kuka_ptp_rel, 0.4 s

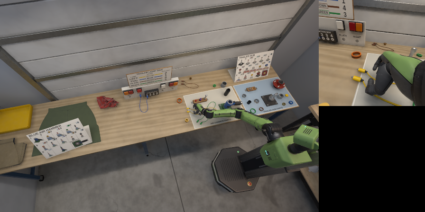R joints 8 47 89 -77 107, 506 -578 39, 47 -15 -87, -11 -99 11, 17, tips 17 25 106, 17 69 107, 6 44 74, -10 40 66. Torso joints 637. Base. Camera 963 127 1600, -7 -46 -89, -99 14 0

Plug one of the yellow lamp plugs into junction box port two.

PTP_REL {A1 4.74, A2 -2.06, A3 -3.54, A4 0.41, A5 -2.85}
